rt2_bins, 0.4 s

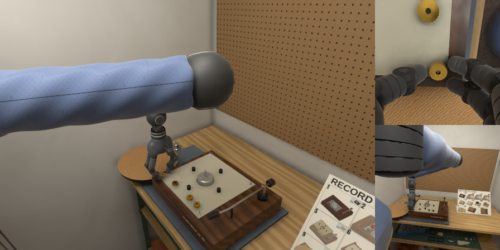R 703 -207 120, 0 0 -100, -95 31 0, 26, tips 0 -25 176, 15 23 177, -15 23 177. Base. Camera 121 -862 796, 67 58 -47, 63 -77 -5

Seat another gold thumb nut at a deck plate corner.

0 128 112 147 129 130 131 194 128 129 128 128 127 128 128 127 128 128 128 128
